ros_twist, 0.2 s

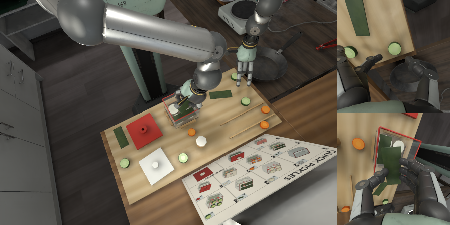R 471 29 151, -31 -11 -95, -89 -32 33, 23, tips 0 -21 145, 23 20 146, 0 20 147, -23 19 147. L 405 350 80, 2 -3 -100, -89 46 -3, 52, tips 0 36 145, 23 -102 129, 0 -34 147, -23 -102 129. Base. Camera 777 -137 761, -43 11 -90, 44 89 -10

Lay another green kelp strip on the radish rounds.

right_twist: {linear: {x: -0.138, y: -0.073, z: -0.001}, angular: {x: -0.10, y: 0.40, z: -1.05}}
right_gripper: {position: 0.008}
right_thumb: {thumb_x: 0.000, thumb_y: 0.000, thumb_z: 0.000}
right_index: {index_x: 0.000, index_y: 0.000, index_z: 0.000}
right_middle: {middle_x: 0.000, middle_y: 0.000, middle_z: 0.000}
right_ring: {ring_x: 0.000, ring_y: 0.000, ring_z: 0.000}
left_twist: {linear: {x: 0.000, y: 0.000, z: 0.000}, angular: {x: 0.00, y: 0.00, z: 0.00}}
left_gripper: {position: 0.053}
left_thumb: {thumb_x: 0.000, thumb_y: 0.000, thumb_z: 0.000}
left_index: {index_x: 0.000, index_y: 0.000, index_z: 0.000}
left_middle: {middle_x: 0.000, middle_y: 0.000, middle_z: 0.000}
left_ring: {ring_x: 0.000, ring_y: 0.000, ring_z: 0.000}
cmd_vel: {linear: {x: 0.000, y: 0.000}, angular: {z: 0.00}}
